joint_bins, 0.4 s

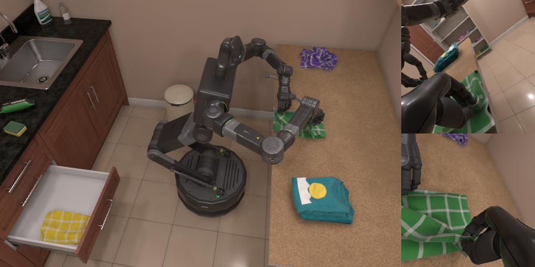R joints 105 36 -85 98 89 -64 11, 532 -56 927, -3 -4 -100, 60 80 -5, 0, tips 16 43 121, 21 57 124, 4 58 124, -13 55 122, -27 56 109. L joints 75 60 -70 123 108 -47 -35, 391 89 858, 3 -31 -95, -8 95 -31, 0, tips 15 -45 122, 21 -57 125, 4 -53 123, -12 -52 122, -28 -53 109. Torso joints 183. Base. Camera 211 -1233 2130, -14 64 -76, 98 18 -3

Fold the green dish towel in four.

132 89 130 79 153 116 79 0 128 128 128 128 128 128 128 128 128 128 128 128 128 128 128 128 128 128 128 128 128 128 0 128 128 128 128 128 128 128 128 128 128 128 128 128 128 128 128 128 128 128
